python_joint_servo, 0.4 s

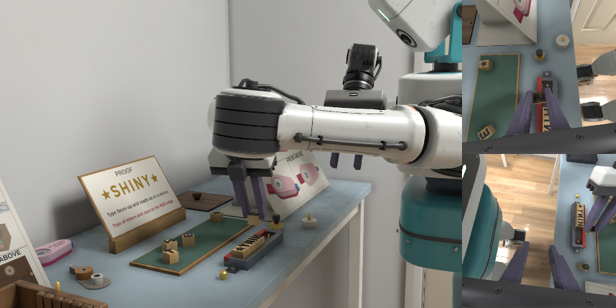R joints 79 41 -46 141 -74 90 16, 260 -48 179, 4 50 -87, 100 -8 0, 40. L joints 100 41 -97 107 -71 63 -25, 437 48 80, 1 -46 -89, -100 -5 2, 25. Torso joints 298. Base. Camera 66 996 391, 40 -90 -18, -91 -40 -3
right.servo_j([1.382, 0.708, -0.800, 2.458, -1.288, 1.577, 0.280])
right.gripper.move(0.040)
left.servo_j([1.739, 0.717, -1.690, 1.872, -1.245, 1.096, -0.428])
left.gripper.move(0.025)
torso.move(0.298)
base.move(0.000, 0.000, 0.000)

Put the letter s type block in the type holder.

left.servo_j([1.690, 0.776, -1.670, 1.912, -1.218, 1.094, -0.595])
left.gripper.move(0.000)
